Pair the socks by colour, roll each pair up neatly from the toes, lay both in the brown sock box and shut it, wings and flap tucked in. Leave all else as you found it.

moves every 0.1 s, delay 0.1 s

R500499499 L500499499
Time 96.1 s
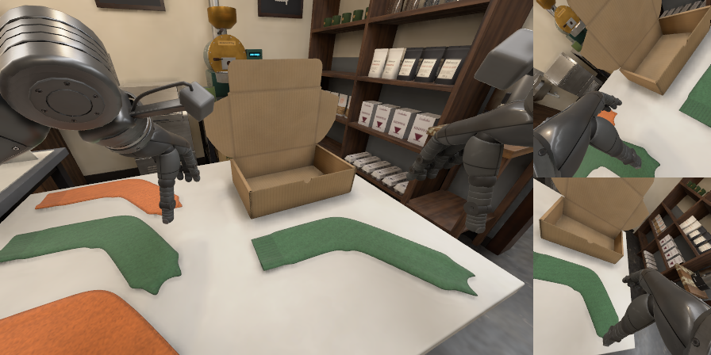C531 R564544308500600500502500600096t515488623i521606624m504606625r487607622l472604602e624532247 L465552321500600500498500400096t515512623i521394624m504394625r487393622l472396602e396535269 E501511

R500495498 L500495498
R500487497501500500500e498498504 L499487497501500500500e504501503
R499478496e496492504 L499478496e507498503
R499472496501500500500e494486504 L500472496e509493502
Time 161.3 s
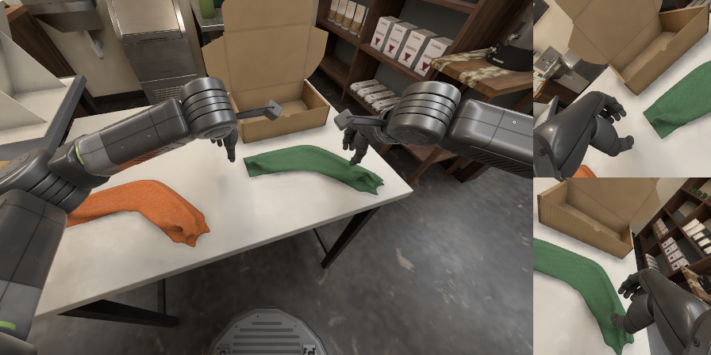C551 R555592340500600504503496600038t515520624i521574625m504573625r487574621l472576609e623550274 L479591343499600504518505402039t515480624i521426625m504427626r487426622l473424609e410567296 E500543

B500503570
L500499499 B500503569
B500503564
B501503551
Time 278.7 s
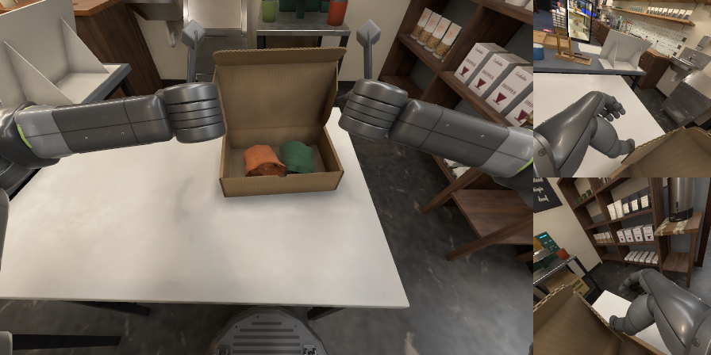C551 R551566361476556579596500530049t515515624i521579625m504579626r488580622l472582609e610555288 L460566354514559580598500483050t515486624i521421626m504421625r487420622l473418609e404547294 E500543

Rt499497501
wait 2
R500497501499491500500t499496500i500501500m500501500r500501500l501501500 L504497501499509500500t501504500i500499499m500499500r500499500l500499500
R500495503498482499500 L507495504498519501500
R501494504497476498500t500495499 L508493505498524502500i500499500
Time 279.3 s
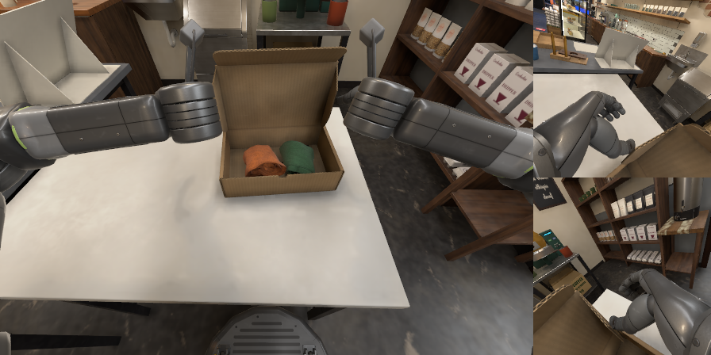C551 R551566361467557575592500540050t514514625i521580625m504580626r488580622l473583609e614555284 L461566354523560577596500471052t515487624i521420625m504420625r487420622l472418609e400547291 E500543

R500494504497475498500t500495499e524495476 L509493504498524502500e478496483
R500494504497476498500e520494478 L508494505498523501500e479497483
R498494505498476497500t501495500e516495481 L507495506498523501500e480499483
R497494505499476497500 L505496506498523502500
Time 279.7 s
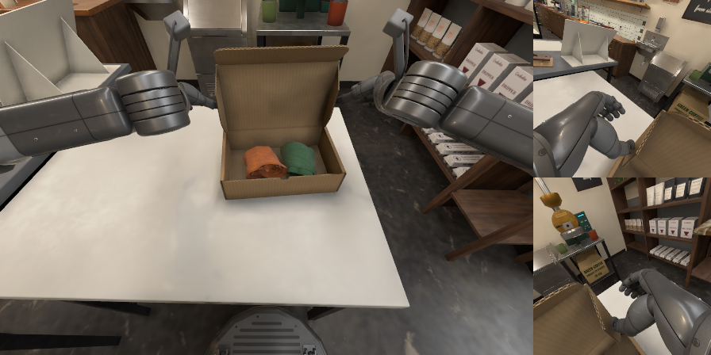C551 R550564363446562557572499569052t513514624i521580625m504580626r488581622l473583609e622553276 L465564357545563563581501441052t514487624i521420626m504420625r487420622l472418609e392546285 E500543

R496494506499476497500 L504495506498523502500t502503501
R496494506498476497500t503496500 L503495506498523502500
R495495506499476497500 L504495506498523502500
R495495505499476496500t504497501 L505496505499523503500t503502500
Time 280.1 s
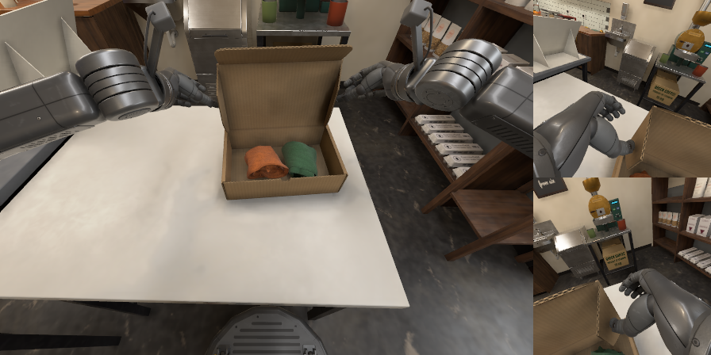C551 R549563365433565535545498589053t513512624i521580625m504580626r488581622l473583609e625552272 L468563359560567544558501418053t514487625i521420626m504420625r487420622l472418609e386547279 E500543

R494495504500476496500 L506496505499523503500e494497493
R494495504500476496500 L506496504500523503500t504501500
R493496503500476496500t502502500i500497500m500497499r500497500l500497500 L507495504500522503500t503499500i500503500m500503500r500503500l500504500
R489497502500479497500t501504500i500495500m500494500r500495500l500495500 L510497504500520502500t502495500i500505500m500505500r500505500l500506500
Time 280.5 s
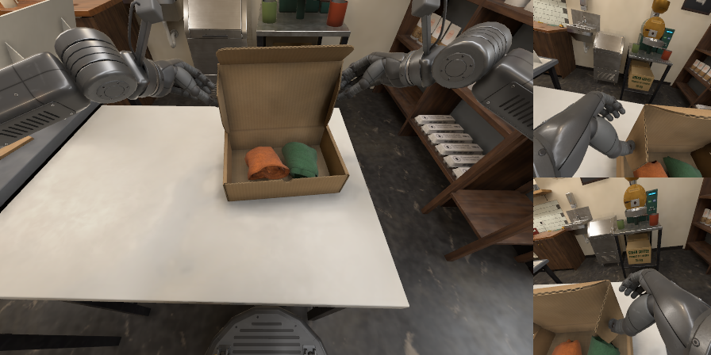C551 R546562367429570511513497599054t514510625i521580625m504579626r488580622l473582609e622552275 L470562360568570522528502404052t514488625i521420626m504420625r487420622l472418609e384546277 E500543

R484498501500482498500t501505500r500495500 L514497504500517501500t501495500i500505500m500505500r500505500
R482498500500488499500t501505500i500496500r500496500l500496500 L516498502500512501500t501495500i500504500m500504500r500504500
R483499499500493500500t502507500i500495500m500496500r500495500l500495500 L517498501500507500500t502496500i500505500m500505500r500505500l500504500
R483499499t502500500i500495500m500496500r500495500l500495500 L518498502500504500500t503496500i500505500m500505500r500505500l500504500
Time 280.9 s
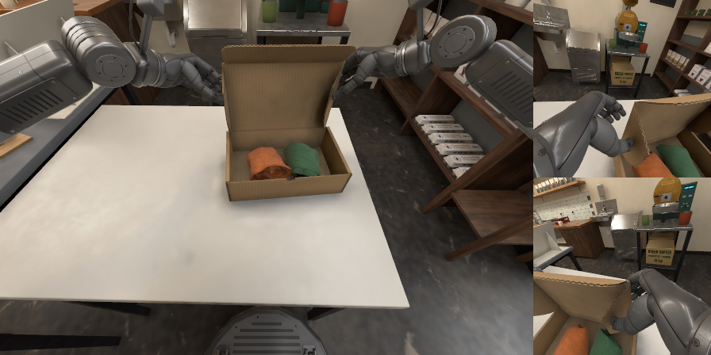C551 R540561366429571497493497600042t513517624i521574625m504573626r488574622l473576609e618553280 L477561361570571509510503401041t512482624i521426626m504426625r487426622l472424609e387546280 E500543

R483499499500498500500t502502500i500499500m500499500r500494500l500494500e492497509 L518499503t503495500
R482499500t502507499i500498499m500499499e492496508 L517499503t503499500m501500500e511496511
R484499501t502509499m500499499 L515500503t503495499i500504499m500501499
R488499500t502512498i500495499m500496499l500497500 L511498501t504489498i500507498m500503499r500503500l500504500
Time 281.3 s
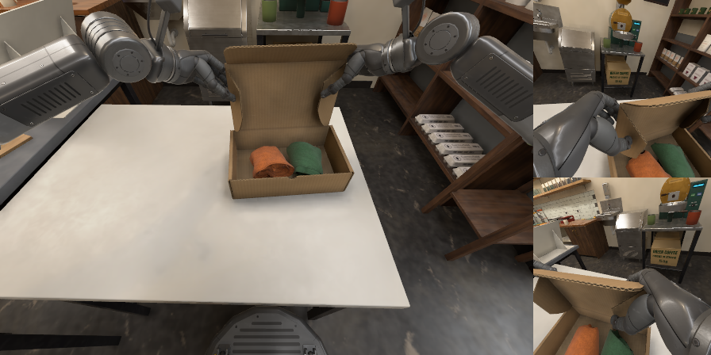C551 R533561367429571496491498600036t514520624i521571625m504571625r487569622l473571609e615551283 L483561363570571507508502400034t512479624i521430625m504429625r487430622l472427609e391545284 E500543

Rt502510499i500495500r500498499 Lt504491499i500506499r500506500l500507500
Rt502510498i500494499m500496499r500497499l500497500 Lt503496500i500503500m500502500
R499499498t501509498i500494499m500495499r500497499l500497500 Lt502496500i500503500m500502501r500505500l500504500
Rt501509498i500493499m500494499l500497500 Lt502495499m500502500l500503500
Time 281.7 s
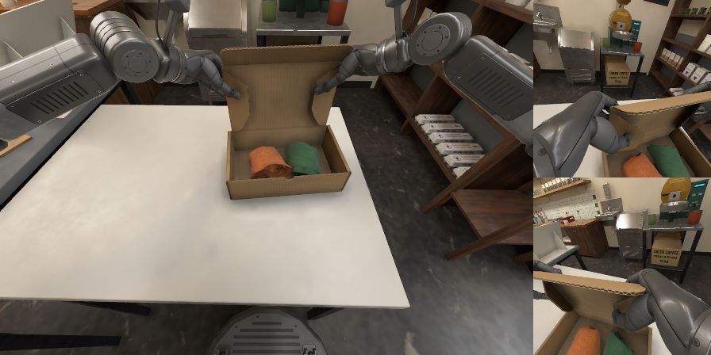C551 R532561367429570496492498600024t515528623i521567624m504567624r487567621l472567609e614551284 L484561363570571507508502400026t513474624i521434625m504433625r487435622l472434609e392545285 E500543

Rt500506499r500499500l500497500 Lt502496500r500503500
Rt499500500i500497500m500498500 Lt502498500i500501500r500501500l500502500
Rt499497501i500499500r500501501l500498500 Lr500501499
Rt499496501i500501500 Lt501499500m500499501
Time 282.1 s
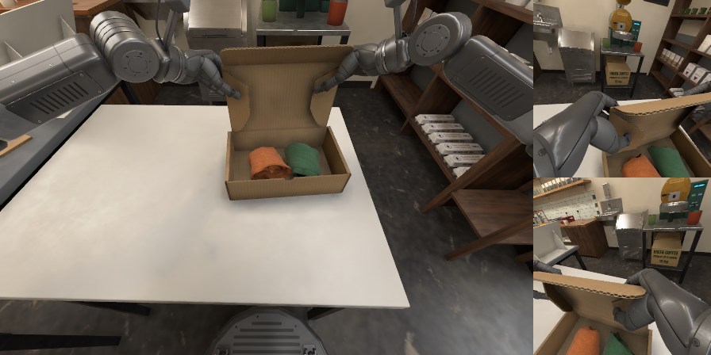C551 R532561367429571496492497600021t515528623i521565625m504565624r487567622l472564609e614551284 L484561363570571508508502400025t513474624i521435625m504434624r487436622l472436609e392545285 E500543

Rt499498501i500499500l500498500
Rt499500500i500499500m500499500r500499500 Lt501500500i501500500r501500500
Ri500499500
Rt500501500 Lt502500500
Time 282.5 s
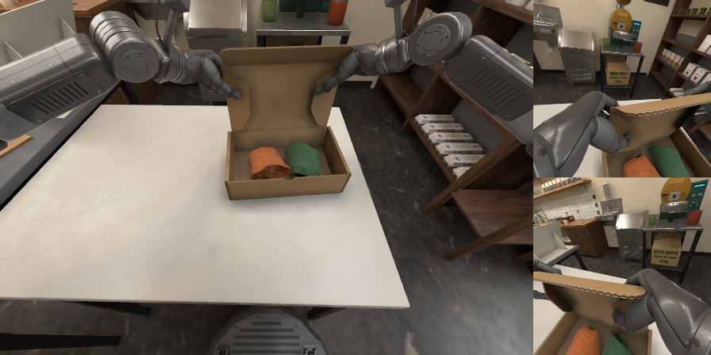C551 R532561367429571496492497600024t514526624i521565625m504565625r487567622l472563609e614551284 L484561363570571508508502400027t513475624i521435625m504433625r488436622l472436609e392545285 E500543

Rt501500500
Ri500501500 Lt502500500i500499500
R499499498501500500500t501499500 L500499499501500500500
R501500492505498500500m500500501 L504500493505502500500
R502501484510497500500 L508502485510503501500
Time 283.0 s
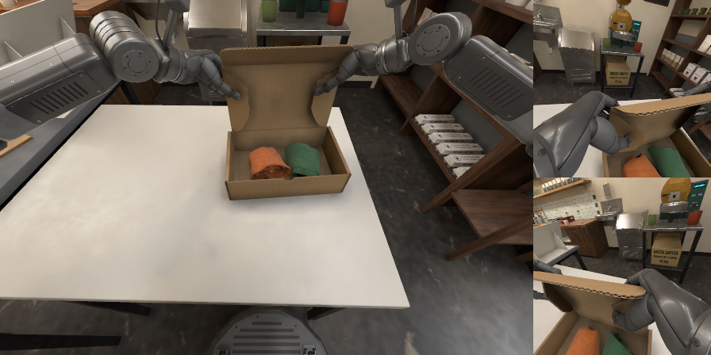C551 R532561367429571496491496600026t514525624i521566625m504565625r487566622l472563609e615552283 L484561363570571508508504400028t513476624i521434625m504433625r488436622l472436609e392545284 E500543

R503502479513495501500 L510503479513504502500r499500500
R503504479515495501500 L510503477515504502500
R503505479516494500500 L508505478516505502500
R502507479516494500500 L506507478516506503500
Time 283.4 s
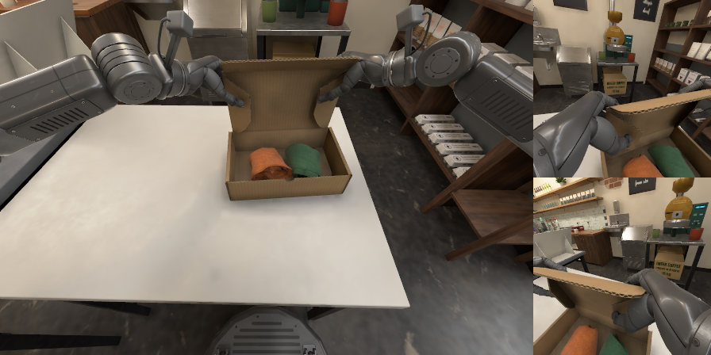C551 R533562360429570505485477596027t515524624i521567625m504565626r487566622l472563609e622556275 L488562356569570518502522403029t513477624i521433625m504433625r487435622l472436609e388549281 E500543

R501508479516494499500 L504508478515506503500
R500509479515494499500i500499500 L503509478514506503500
R500510479513494499500 L504510479513506503500e493512491
R500511480511495499500 L503511480511505503500
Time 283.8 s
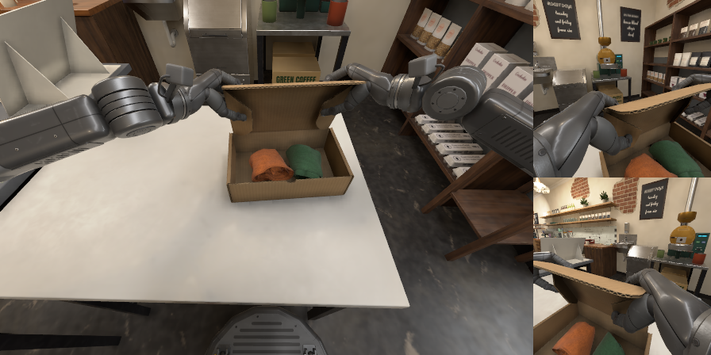C551 R534565352429569515477457587028t515524624i521568625m504566626r487566622l472562609e628561267 L489565348568569527493542410030t514477624i522432625m504433625r487435622l472436609e384555277 E500543

R501512481508496499500 L503513480508504503500t501499500
R501514482506497499500 L502514481506503502500
R502513483504498499500t500501500i500499500m500499500 L501513483504502501500t500499500i500501500
R504513485502500499500t501500500i499500500m500499500 L499513485502501501500t501500500i500500499
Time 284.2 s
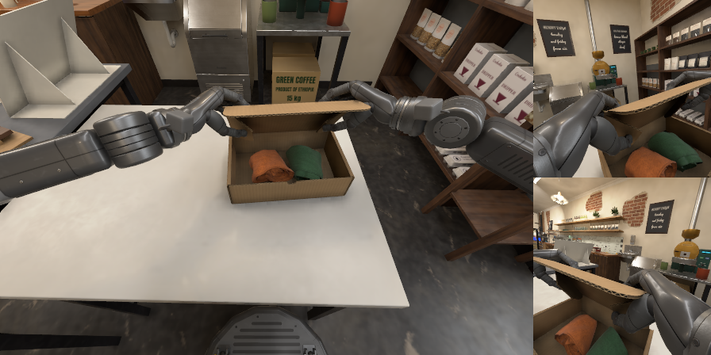C551 R535571344428567520472447580030t514523624i521569625m503568626r487566622l472562609e631563260 L490571340567567532487553416031t513478624i522431626m504432626r487434622l472436609e382560274 E500543

R509511489500500498500t501499500i500501500m500500499r500501500l500502500 L495511487500500502500t500501500i500499500m500499500r500499500l500498500
R514509493499501498500t501500500i500499500m500498499l500501500 L491509489499499502500t501499500i500501500m500501500r500501500l500499500
R517506494498501497500i500500499m500498499 L489508491498498502500t500499499i500500501m500500499r500501499l500499500
R517505494498501497500t500498500i500503500m500501500r500503500l500503500 L488507492498498502500t500502499i500497500m500498499r500499499l500497500
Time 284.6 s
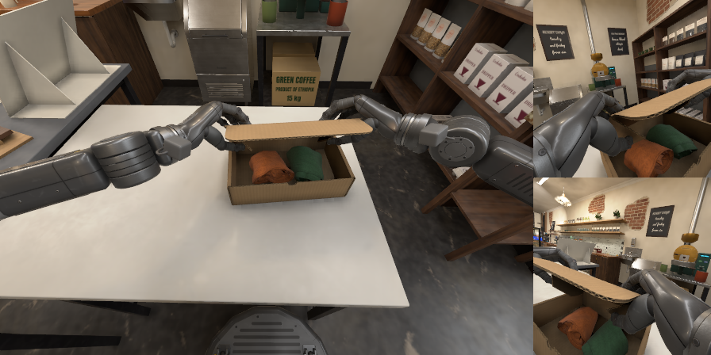C551 R539574341430568521472446580034t515521624i521570626m504569626r487568622l473564609e634562254 L487574336565569533486553416035t513480625i522430626m504430626r487432623l472435609e379561270 E500543

R517504493497502497500t500493500i500508500m500510499r500510499l498511500 L486506491497498502500t501506500i500492500m500491499r501491499l500489500
R517505493496502496500t500497500i500502500m500505499r500506499l500512500 L485505491496498503500t502502500i500498499m500495499r501494499l500490500
R515505493495501494500t500493500i500505500m500508498r500509499l500513500 L486505490494499505500t502506500i499495499m500492499r501491499l500488500
R513505492494500492500i500502500m501504499l501506500 L488505489493500507500t502504500i499498500m500496500r500496500
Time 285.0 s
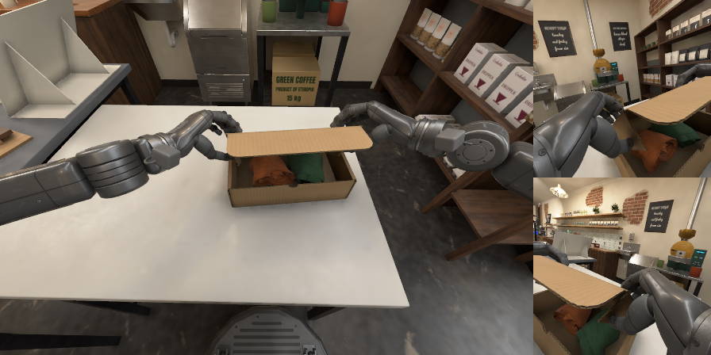C551 R546577338434572519471451583045t514516624i521575625m504577626r487576621l472575609e636560250 L482577333562572531486548414045t514484624i522425625m504423625r488425621l472426609e376559265 E500543

R510507492493498489500t501490500i500508500m501509499r500508500l501507500 L491507490491503510500t501508500i499491500m500490500r500492500l501493500
R507508490492495486500t501494500i500508500m501508499r500505500l500505500e499493505 L495509489489505512500t500505500i499492500m500495500l500493500
R504510490490494486500t501497500m500507499r500502500l500505500e497494510 L497510490487506512500t500502500m500498500e503479506
R503510491489494488500t500502500 L498510491487505510500r500499500l500497500
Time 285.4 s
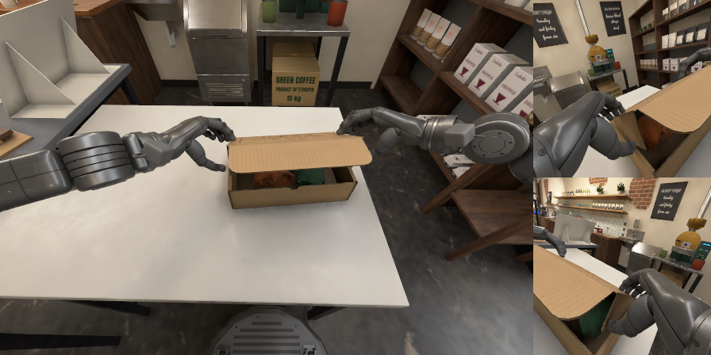C551 R550581335446584509461466585064t515507624i521585626m505587624r487584621l473584610e636558251 L478581328552584518477534409062t515491624i521414625m504414625r488417621l472415609e375552266 E500543

R501506494492496493500t500503500m500499501 L499506494491503506500m500503501
R500503497m499496501 Li500501500
R500500499499500499500i500498500m499494501 Li500503500m500501500
Ri500497500m499493501
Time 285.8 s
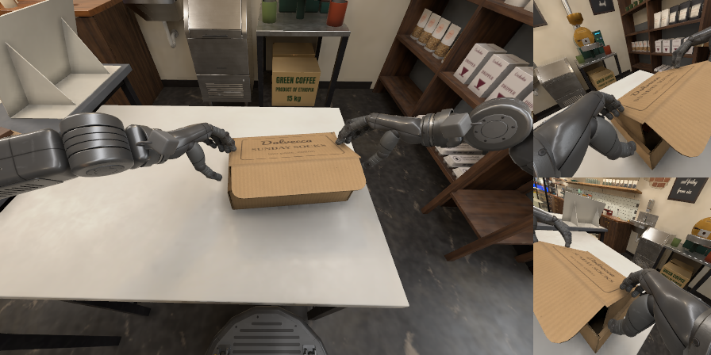C551 R551583333453588499454477586063t515510624i521586626m504590625r487584621l473586610e635558253 L478584326546589507471522407060t515490624i520413625m504417626r488416621l472414609e376550267 E500543

Rm499492501 Li501503500
Rm499492500 L500499499
Rm500493500
Rm500493500
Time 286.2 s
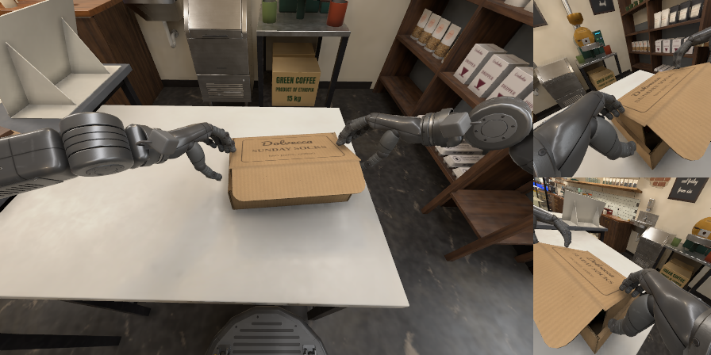C551 R551583333453589499454477586059t515510624i521584626m504585626r487584621l473586610e635558253 L478584326546589507471522407058t515490624i521417625m504417625r488416621l472414609e376550267 E500543

hold
Rm500495499
hold
hold
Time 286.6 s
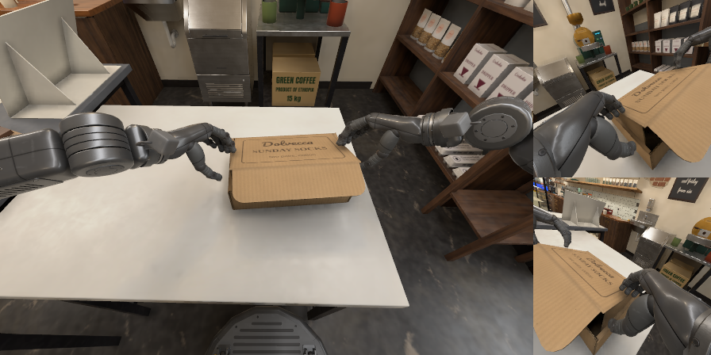C551 R551583333454589499454477586058t515510624i521584626m504582625r487584621l473586610e635558253 L478584326546589507471522407058t515490624i521417625m504417625r488416621l472414609e376550267 E500543

hold
Rm499498500
R499498499 L500497500
R499492502m499499500 L500491502
R499485506 L499485505
R499482508 L499483507
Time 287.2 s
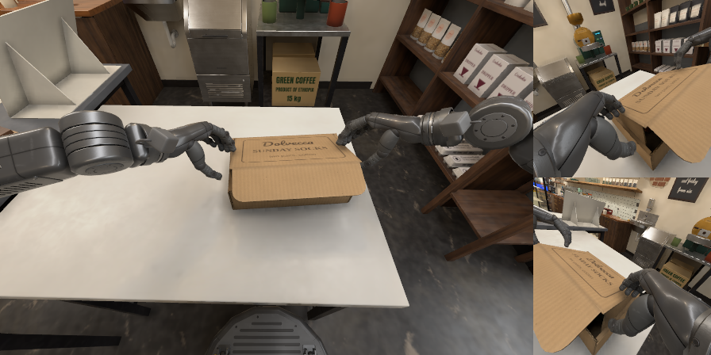C551 R551582334453588499454477586057t515510624i521584626m503581625r487584621l473586610e634557255 L478581327546589507471523407058t515490624i521417625m504417625r488416621l472414609e377549267 E500543

R499483508m501500500 L499483508
R500483509m501500500 L499483509
R501483510t500497500i500503500m501504500r500503500l500503500 L497484509t500503500i499497500m500496500r500497500l500497500
R507483511t500494500i500505500m500507500r500505500 L491485509t500508500i499490500m500491500r500491500l501495499
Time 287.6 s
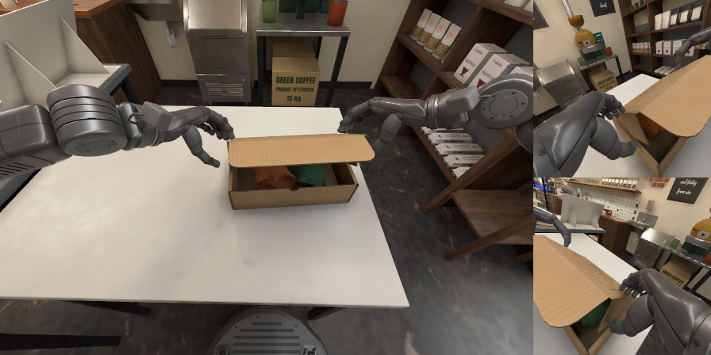C551 R551575337453589498454478586057t515510624i521584626m504581625r487584621l473586610e632557259 L477575331546589507471522407059t515490624i521416625m504417625r488416621l472414609e378546269 E500543

R511484510499501498500t500495500 L484488509498500500500t500514500i500486500m500486500r500487500l500492498
R511483507495504493500m500504500l500503499 L477495510492499498500t500514500i500487500m500483500r500485500l500488495
R506480504491508488500 L473502511487498496500t500515499i500487499m500485500r500486500l499488495
R501478503488510484500 L474513514484498494500l500492496
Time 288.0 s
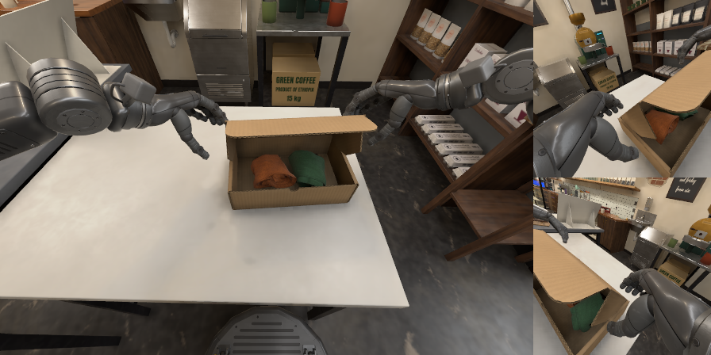C551 R555569341459591496456484589068t515505624i521588626m504588625r487589621l473590609e630553264 L470572335547588501472516405090t515505624i521401625m504400625r488401622l472402606e376546266 E500543

R498478502486511482500e480472532 L480522519484499493500r500495500l499495497e501507503
R498478502485511481500 L490533525488499491500e506512511
R499478501485511480500 L500538529493499490500l500499499e509518515
R498478499486511481500 L509539524496500490500e511522516
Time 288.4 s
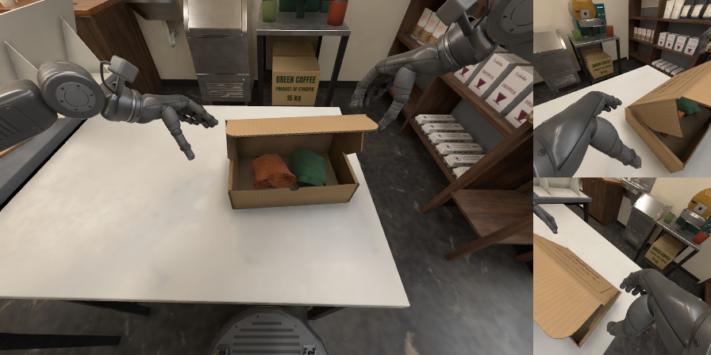C551 R556560342480596482470512595068t515505624i521588626m504589625r487589621l473591608e621541276 L465581342557581485474500403096t515512623i521394624m504394625r488393622l472398603e378550269 E500543

R494479497487511482500 L514534516498500491500e511521515
R486482492489509485500 L519527507499499492500e509519511
R477486487492506489500 L521522500499499493500e508514509
R465489480495504493500 L519515496499500495500
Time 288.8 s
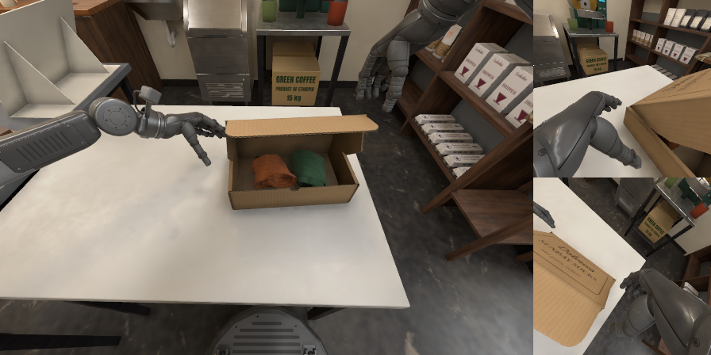C551 R553553339499594466489533594069t515505624i521588626m504589625r487589621l473591608e609530285 L471595348567573482475500403096t515512623i521394624m504394625r488393622l473399604e382558274 E500543

R456493475e477480510 L516511494499500497500
R450495474499500499500e477479508 L512507493
R451497477 L509504493
R452500482 L505501495
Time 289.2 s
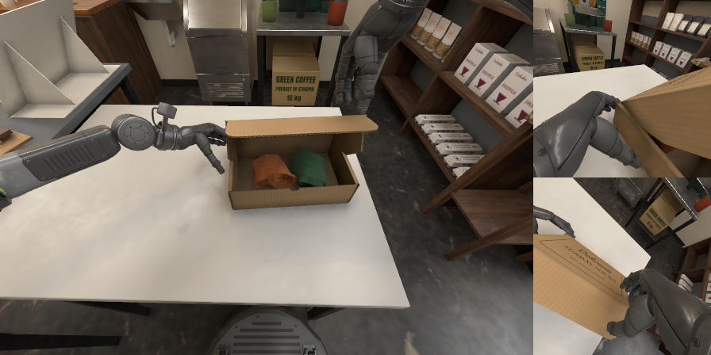C551 R533550329503593463493537593069t515505624i521588626m504589625r487589621l473591608e599523289 L477600346569570482475500403096t515512623i521394624m504394625r488393622l473399604e383560275 E500543

R454502488
R457503493 Li501500500
R458503495
R459503496e467494510
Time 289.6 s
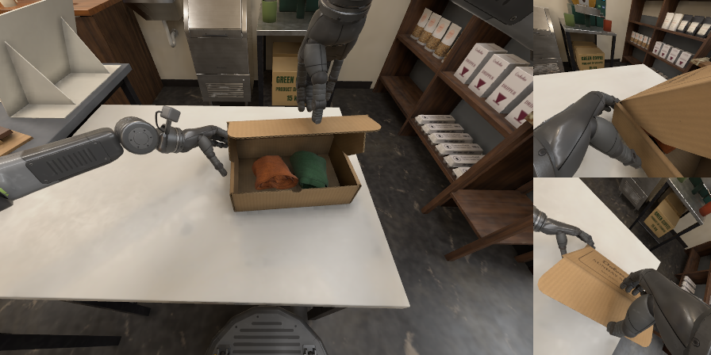C551 R517551326503593463493537593069t515505624i521588626m504589625r487589621l473591608e587521295 L478600346569570482475500403096t515512623i521395624m504394625r488393622l473399604e383560275 E500543

R459504495500500500500e464493509
R459504496e464495508
R463503496
R477502497 Li500498499
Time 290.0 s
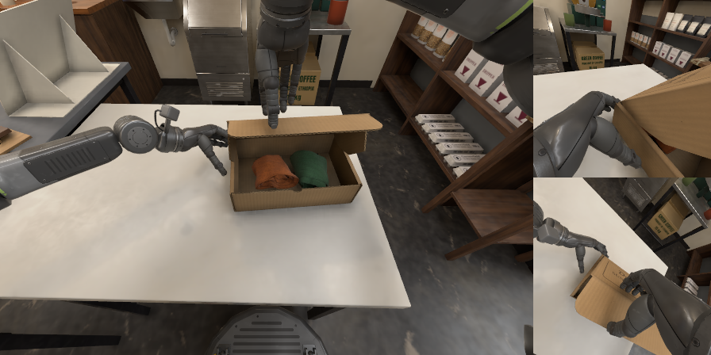C551 R500553324503593463493537593069t515505624i521588626m504589625r487589621l473591608e572518298 L478600346569570482475500403096t515512623i521396625m504394625r488393622l473399604e383559275 E500543

hold
hold
Li500496499
hold
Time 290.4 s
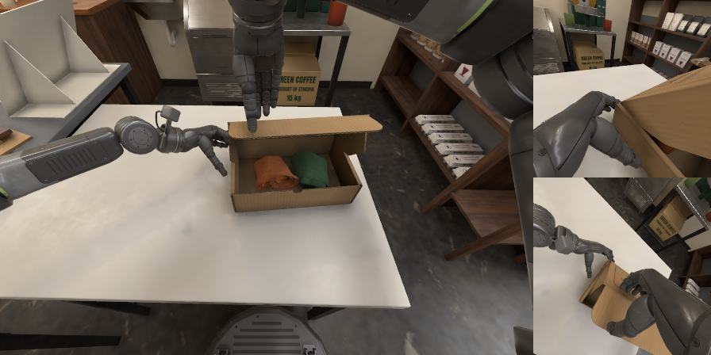C551 R496553324503593463493537593069t515505624i521588626m504589625r487589621l473591608e571518298 L478600346569570482475500403096t515512623i521397625m504394625r488393622l473399604e383559275 E500543

hold
L501499499i499500500
L502499499i500501500
hold
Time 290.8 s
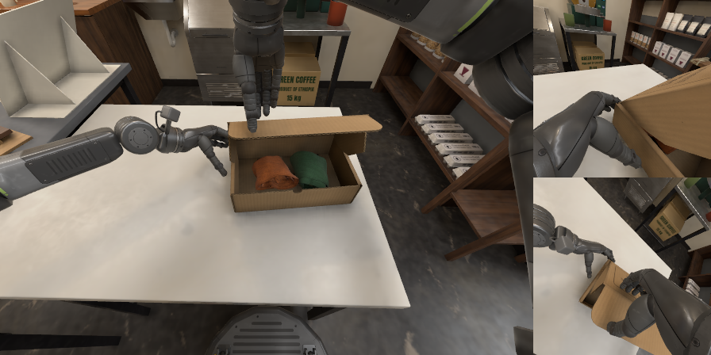C551 R496553324503593463493537593069t515505624i521588626m504589625r487589621l473591608e571518298 L478600346569570482475500403096t515512623i521393624m504394625r488393622l473399604e384559275 E500543

hold
hold
R502506493504500501500
R503514487509500501500
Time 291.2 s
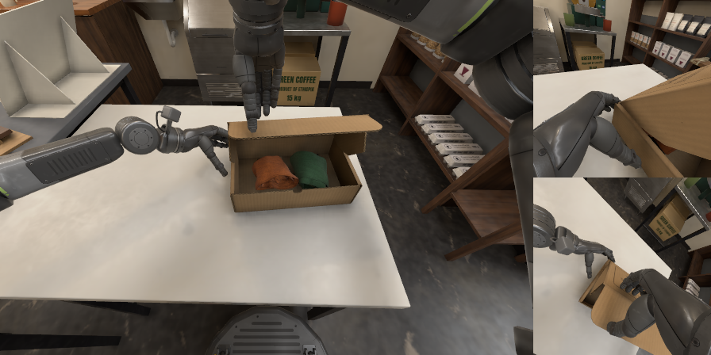C551 R496554324503593464493537593069t515505624i521588626m504589625r487589621l473591608e572519298 L478600346569570482475500403096t515512623i521394624m504394625r488393622l473399604e384559275 E500543

R504519484511499501500
R504519484511499501500
R504519484511499501500
R504519485511500501500
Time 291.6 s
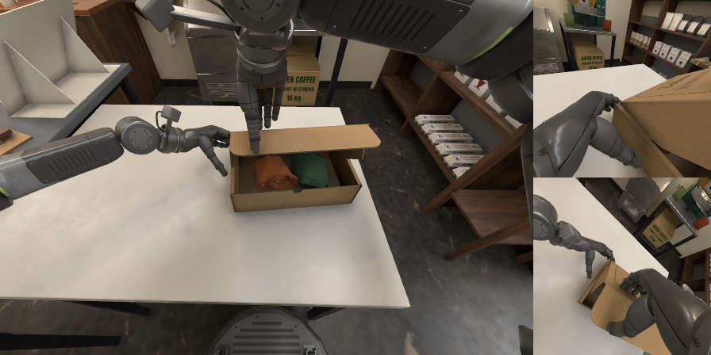C551 R497561319502598478491522597069t515505624i521588626m504589625r487589621l473591608e577520298 L478600346569570482475500403096t515512623i521394624m504394625r488393622l473399604e383559275 E500543

R503518486511500501500
R503518487511499501500
R502514491511499501500e504499499
R502511496511500501500m499500500
